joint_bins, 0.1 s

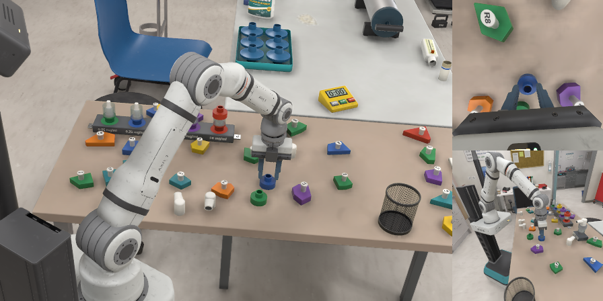R joints 10 36 94 0 50 -39, 624 -103 40, 0 0 -100, 48 -88 0, 36. Torso joints 555. Base. Camera -646 -695 1109, 70 41 -58, 54 -84 5

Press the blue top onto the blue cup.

128 128 128 128 128 128 21 128 128 128 128
